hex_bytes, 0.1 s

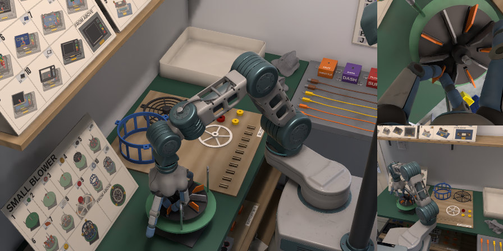R -76 1235 1128, 3 100 6, 88 0 -47, 1, tips 0 -10 157, 114 0 146, 0 11 158, -114 0 146. Base. Camera 2218, -1 64 77, 100 2 0

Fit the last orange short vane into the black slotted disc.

800800800800800800F0C8007E280380080080080081E802800800800800800800
